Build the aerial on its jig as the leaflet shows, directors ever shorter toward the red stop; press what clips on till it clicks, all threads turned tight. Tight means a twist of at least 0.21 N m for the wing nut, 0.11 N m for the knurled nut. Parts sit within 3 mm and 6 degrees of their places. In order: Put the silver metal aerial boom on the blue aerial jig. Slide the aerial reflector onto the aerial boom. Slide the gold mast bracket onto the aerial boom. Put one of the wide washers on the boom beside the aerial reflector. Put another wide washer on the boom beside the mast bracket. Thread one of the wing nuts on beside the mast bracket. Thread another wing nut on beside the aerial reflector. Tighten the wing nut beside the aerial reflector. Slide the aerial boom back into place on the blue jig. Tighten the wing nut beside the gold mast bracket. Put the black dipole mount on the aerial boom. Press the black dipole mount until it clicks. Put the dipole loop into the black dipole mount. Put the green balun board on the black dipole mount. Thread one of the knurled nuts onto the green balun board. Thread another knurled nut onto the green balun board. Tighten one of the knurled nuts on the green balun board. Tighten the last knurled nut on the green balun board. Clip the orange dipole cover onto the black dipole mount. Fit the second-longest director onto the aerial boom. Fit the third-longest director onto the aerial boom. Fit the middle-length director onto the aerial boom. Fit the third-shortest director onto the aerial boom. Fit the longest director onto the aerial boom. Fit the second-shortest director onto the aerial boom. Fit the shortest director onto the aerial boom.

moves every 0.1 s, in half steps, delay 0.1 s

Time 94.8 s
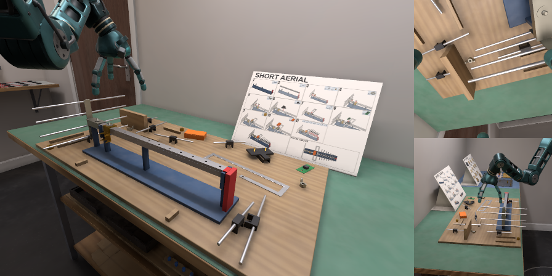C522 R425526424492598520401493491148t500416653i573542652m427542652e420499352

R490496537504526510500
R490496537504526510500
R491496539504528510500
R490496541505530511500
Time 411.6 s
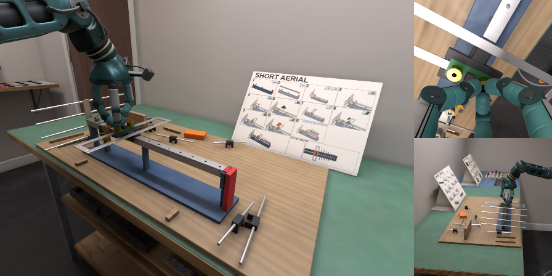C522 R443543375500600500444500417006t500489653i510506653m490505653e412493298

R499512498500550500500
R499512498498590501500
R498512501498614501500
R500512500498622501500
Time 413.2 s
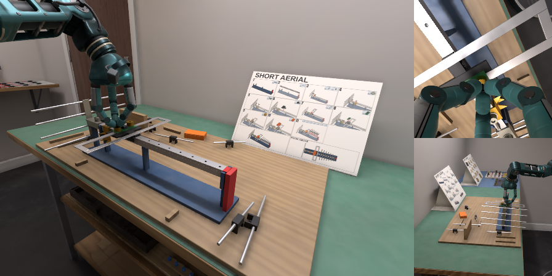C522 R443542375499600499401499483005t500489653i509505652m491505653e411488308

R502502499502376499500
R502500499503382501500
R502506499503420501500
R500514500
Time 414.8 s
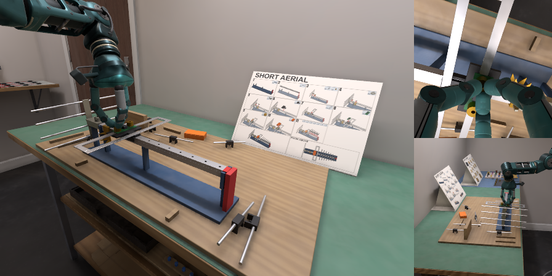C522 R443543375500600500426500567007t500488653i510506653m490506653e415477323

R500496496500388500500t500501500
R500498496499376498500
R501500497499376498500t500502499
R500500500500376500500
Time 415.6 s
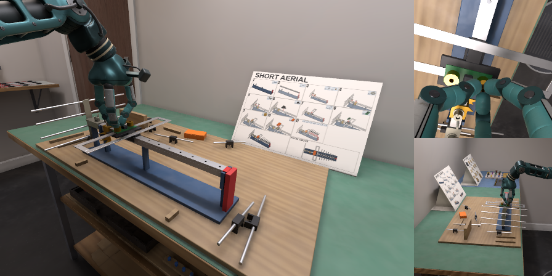C522 R443543375500600499439500421006t500489653i509505653m490506653e412493299

R499516498500510500500
R498514501500566500500
R497514502499604503500i502501502m501500500
R499512503498620501500
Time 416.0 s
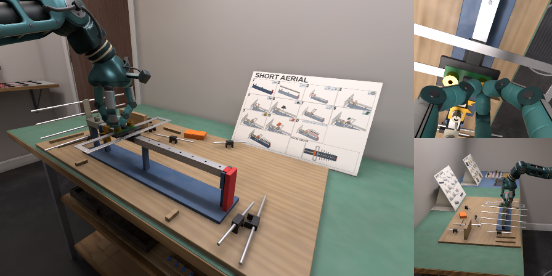C522 R443543374500600500422500437004t500489653i507504651m490506653e412492300

R499512503498626501500i504502502
R498512501497628499500i505503503
R500512500497630499500
R500512500497628499500i506503504
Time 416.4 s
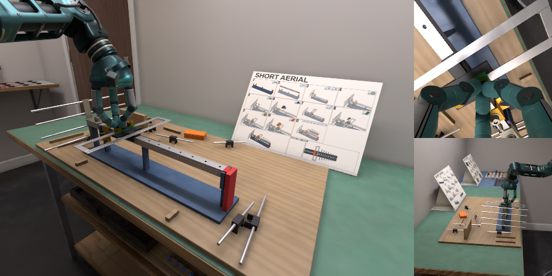C522 R443544375499600501402499519003t500489652i506504650m491505652e412486312

R499508498497610499500i507504504
R499500498497564499500
R500494500497504499500i508504504
R500494500497440499500i508504504m500500499
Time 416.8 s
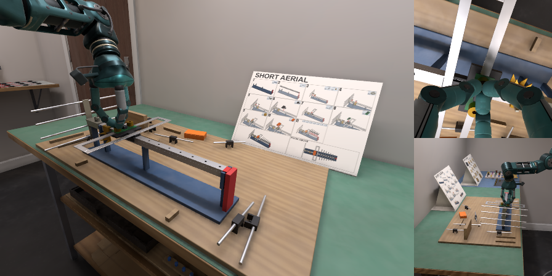C522 R443543375500600501428499569005t500489652i509505652m490506653e415477323

R498498497498398501500i506503503
R499498494500380500500i499500500
R500498496502376499500i496498498
R501500497501376497500m500500501
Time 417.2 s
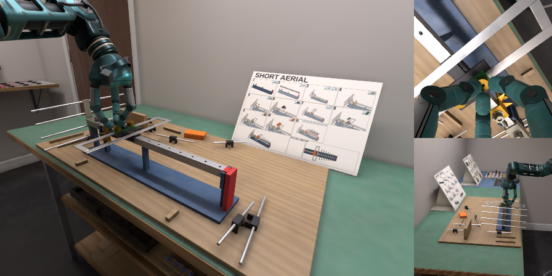C522 R443542375499600500400499496008t500489653i512507654m491505652e411487310

R502502499499376498500
R502502499500378500500i498499499
R503500501503394501500
R503498501503438501500
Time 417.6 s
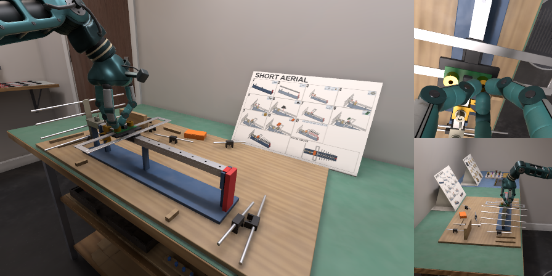C522 R443543375500600499436499423006t500489653i510506653m490505653e412493299

hold
R500500500500498500500
hold
R500504500
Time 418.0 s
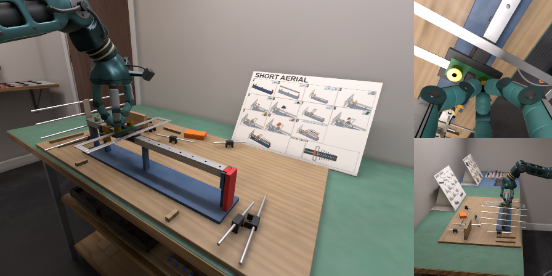C522 R443542375500600500444500417006t500489653i509505652m491505653e412493298

R499514498
R499522498
R499526498
R499530498
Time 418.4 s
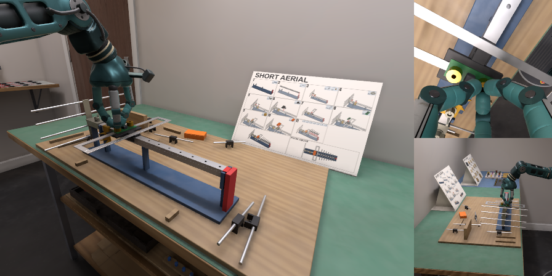C522 R443543375501600501444501417005t500489653i509505651m490506653e412493298

Ri501500502
R498530501497514502500
R498530501497554502500m501500500
R497530499497592502500i501501503
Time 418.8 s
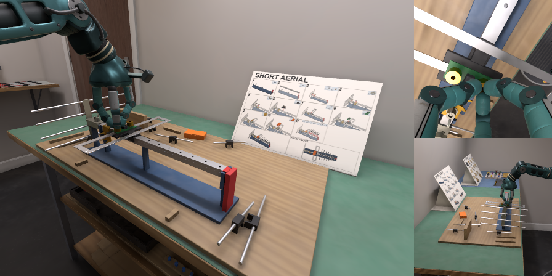C522 R443544374500600501432501427004t500489652i507504650m490506652e412492299

R498530501498616501500
R499528503498624501500i505503505
R499528503497626502500i506504505
R500528500497628502500i507504505
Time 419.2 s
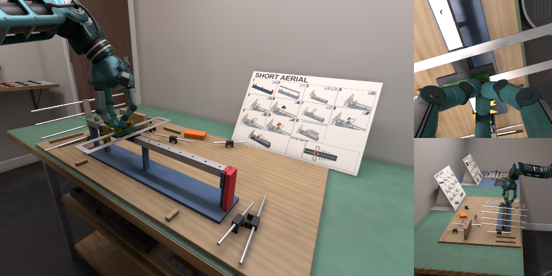C522 R443544375500600502400500491002t500489652i505503650m491505652e411489307

R500528500496628500500i509505506
R500528500496618500500i510506506
R500528500496576500500m500500501
R500524500496532500500i511506507m500500501
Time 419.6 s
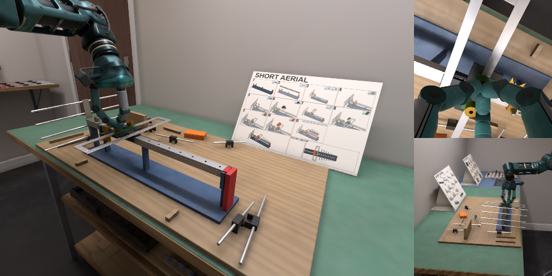C522 R443544375501600501429500570002t500489652i506503650m491505652e415476324

R500510500i512507507
R500494500498494501500
R498492501498452501500i513508507
R497496499498408501500i511506505
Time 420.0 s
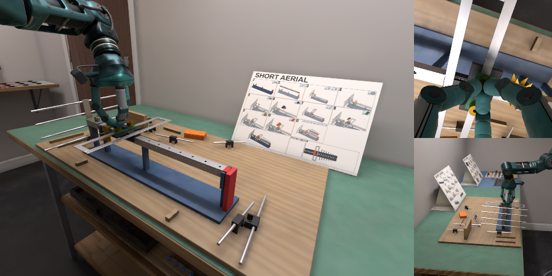C522 R443543375500600500428500569008t500489652i512507655m491505653e415476324

R497496495500384500500i499499499m500500499
R499496494502380499500i493496496
R500500496502378499500i492496496
R503504501502386499500i495497497
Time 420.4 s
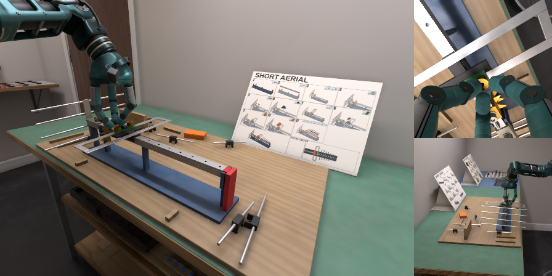C522 R443542375499600500400499494008t500489653i513507654m491505652e412486311

R503514501502428499500
R503524501502472499500
R500524500
R499528498
